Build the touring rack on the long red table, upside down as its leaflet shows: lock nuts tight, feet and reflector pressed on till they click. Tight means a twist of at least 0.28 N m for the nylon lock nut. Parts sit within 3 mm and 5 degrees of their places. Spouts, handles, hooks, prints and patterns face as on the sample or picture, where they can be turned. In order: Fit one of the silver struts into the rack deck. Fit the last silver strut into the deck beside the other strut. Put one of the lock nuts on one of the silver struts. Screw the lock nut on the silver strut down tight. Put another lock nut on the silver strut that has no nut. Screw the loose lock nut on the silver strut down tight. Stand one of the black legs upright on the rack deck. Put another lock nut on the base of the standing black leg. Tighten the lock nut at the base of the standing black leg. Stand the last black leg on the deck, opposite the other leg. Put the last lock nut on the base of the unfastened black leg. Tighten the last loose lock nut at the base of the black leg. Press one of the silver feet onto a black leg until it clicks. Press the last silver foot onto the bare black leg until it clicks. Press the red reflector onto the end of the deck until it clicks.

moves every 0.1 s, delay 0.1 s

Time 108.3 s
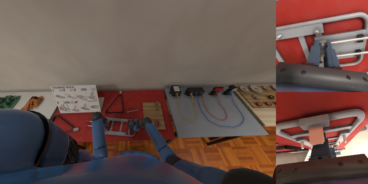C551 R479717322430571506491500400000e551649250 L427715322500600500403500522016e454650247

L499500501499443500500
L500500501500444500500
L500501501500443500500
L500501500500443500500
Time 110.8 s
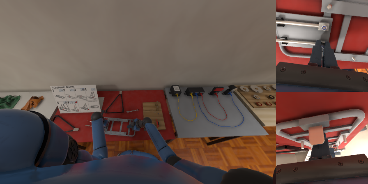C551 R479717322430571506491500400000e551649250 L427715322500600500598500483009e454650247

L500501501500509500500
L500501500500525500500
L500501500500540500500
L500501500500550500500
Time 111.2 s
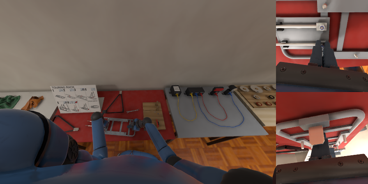C551 R479717322430571506491500400000e551649250 L427715322500600500591500459009e454650247

L500501500500555500500
L500501500499557500500
L500501500499557500500
L500501500500557500500
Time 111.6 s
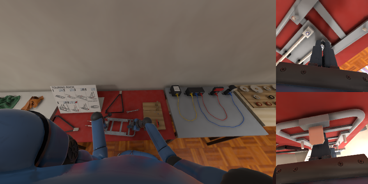C551 R479717322430571506491500400000e551649250 L427715322500600500532500405009e454650247

L500501500500557500500
L500501500499558500500
L500501500499557500500
L500501500500557500500
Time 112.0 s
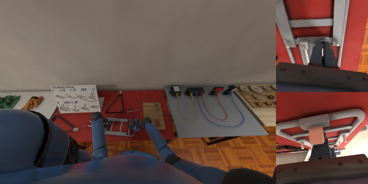C552 R479717322430571506491500400000e551649250 L427715321500600500458500409009e454650247

L500501500500557500500
L500501500500557501500
L500501500500558501500
L500501500500558500500
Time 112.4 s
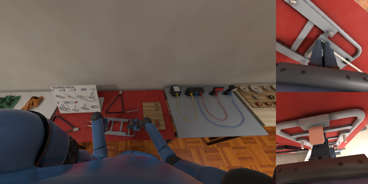C552 R479717322430571506491500400000e551649250 L427715321500600500404500472009e454650247

L500501500499557500500
L500501501499557501500
L500501501500557501500
L500501500500557500500
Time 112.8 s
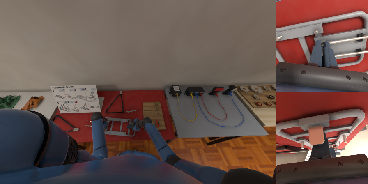C552 R479717322430571506491500400000e551649250 L427715321500600500416500555009e454650247

L500501500500557500500
L500501500500557500500
L500501500500557500500
L500501500499557500500
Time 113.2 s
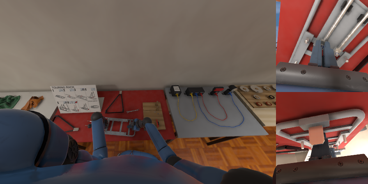C552 R479717322430571506491500400000e551649249 L427715321500600501486499599009e454650246

L500501500499551500500
L500501500500540500500
L500501500500525500500
L500501500500511500500
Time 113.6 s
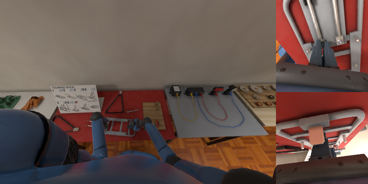C552 R479717322430571506491500400000e551649249 L427715321500600501560499580009e454650247

hold
hold
L500501500499500500510
L500501500499500500507
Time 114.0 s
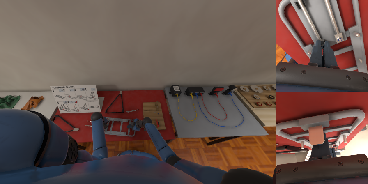C552 R479717322430571506491500400000e551649250 L427715322500600501564499577009e454650247

hold
L500500501
L500500502500497500500
L499500502500483500500
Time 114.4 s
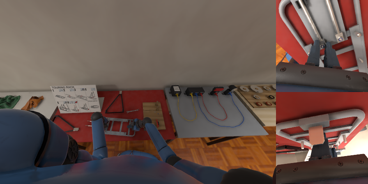C551 R479717322430571506491500400000e551649250 L427715321500600500564500577016e454650247

L499500501500467500500
L500500501500455500500
L500501501500447500500
L500501501500444500500
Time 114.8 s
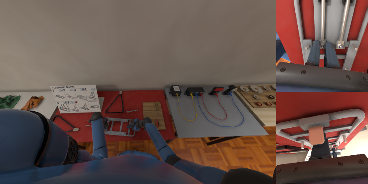C551 R479717322430571506491500400000e551649250 L427715321500600500516500599016e454650247

L500500501500443500500
L500500501500443500500
L499500501500443500500
L499501501499443500500
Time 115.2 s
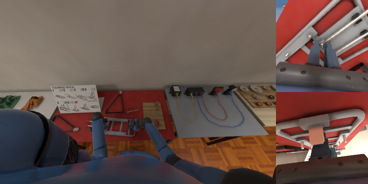C551 R479717322430571506491500400000e551649250 L427715321500600501427499569016e454650247

L500501501500444499500
L500500501500444500500
L500500501500443500500
L500500501500443500500
